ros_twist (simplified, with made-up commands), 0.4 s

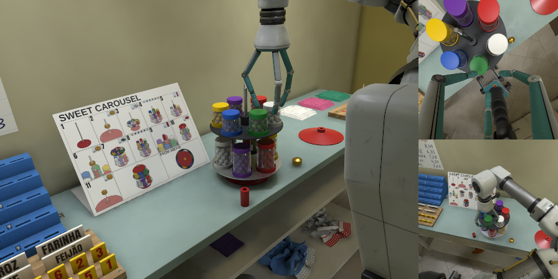R 431 -201 259, 1 0 -100, -92 -38 0, 60, tips 0 -36 199, 31 18 199, -31 18 199. Base. Camera -68 427 527, 70 -58 -41, -66 -75 -6

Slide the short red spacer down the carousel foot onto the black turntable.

twist: {linear: {x: -0.039, y: 0.093, z: -0.017}, angular: {x: 0.00, y: 0.01, z: 1.50}}
gripper: {position: 0.059}
thumb: {thumb_x: 0.000, thumb_y: 0.000, thumb_z: 0.000}
index: {index_x: 0.000, index_y: 0.000, index_z: 0.000}
middle: {middle_x: 0.000, middle_y: 0.000, middle_z: 0.000}
cmd_vel: {linear: {x: 0.000, y: 0.000}, angular: {z: 0.000}}
